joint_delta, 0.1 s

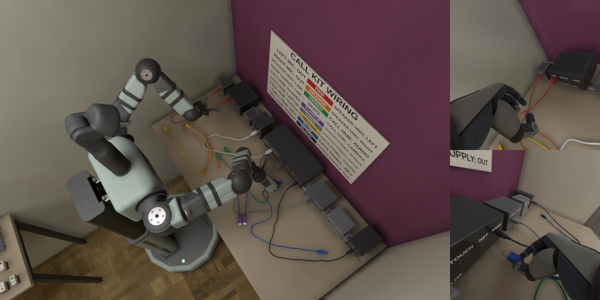R joints 92 12 44 79 76 25 90, 563 -266 52, 51 -2 -86, -8 -100 -2, 2, tips 14 29 104, 13 50 105, 6 38 52, -8 36 47. L joints 131 4 39 116 69 -2 80, 481 188 204, 20 -7 -98, -34 -94 0, 10, tips 14 -23 91, 15 -55 92, 6 -37 62, -9 -34 55. Torso joints 807. Base. Camera 210 -557 1411, 17 39 -91, 82 -56 -9

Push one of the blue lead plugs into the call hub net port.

R511485468472462470468498t502525489i506473486r500500500 L503501501500500498498501t500500500i500500500m500500499r500500500 T498 B500500500
